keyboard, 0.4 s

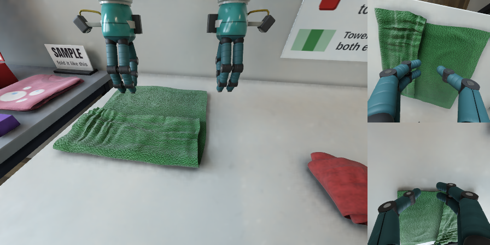R 94 154 333, 0 99 -17, 2 -17 -99, 31, tips 0 -24 145, 12 23 146, -12 23 146. L -128 154 329, -1 99 -15, 0 15 99, 31, tips 0 25 145, 12 -23 147, -12 -23 147. Base. Head 0 40. Camera 1048, 0 64 76, 100 0 0

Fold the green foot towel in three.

R> a19 w17 i3 e4 z4 thumb 0 -2 0 index 0 2 0 middle 0 1 0 L> a19 w28 i3 e4 z3 thumb 0 1 1 index 0 -2 0 middle 0 -2 0
